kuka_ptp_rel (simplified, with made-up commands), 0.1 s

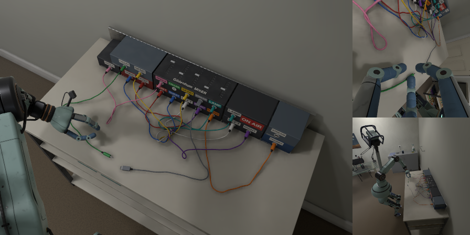R joints -51 54 89 124 -80 36, 390 238 80, 33 -78 -53, -69 -58 43, 22, tips 0 -19 146, 16 9 147, -16 9 147. Torso joints 234. Base. Camera 63 -262 1046, 46 24 -86, 48 -88 2

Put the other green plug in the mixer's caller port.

PTP_REL {A1 0.27, A2 0.20, A3 -0.09, A4 2.60, A5 -0.28, A6 1.26}
GRIP(21.9)
